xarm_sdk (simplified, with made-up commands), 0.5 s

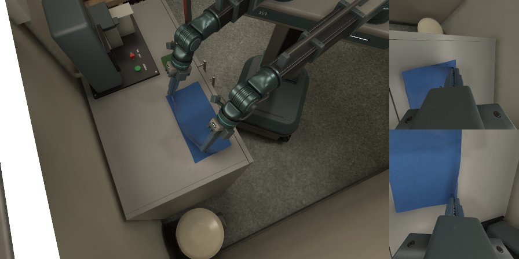R 586 -437 34, 36 -20 -91, 61 -69 39, 2. L 757 -240 58, 51 -29 -81, 58 -58 57, 2. Camera 969 -174 826, -32 -15 -94, -36 93 -2
right.set_servo_cartesian([586.1, -437.5, 34.0, 156.7, -7.3, 44.5])
right.set_gripper_position(17)
left.set_servo_cartesian([757.0, -239.7, 57.7, 144.9, -7.2, 50.3])
left.set_gripper_position(17)

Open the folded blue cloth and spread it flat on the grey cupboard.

right.set_servo_cartesian([576.4, -429.7, 60.6, 144.9, -10.5, 46.3])
right.set_gripper_position(7)
left.set_servo_cartesian([757.0, -239.8, 58.1, 144.8, -7.2, 50.3])
left.set_gripper_position(0)
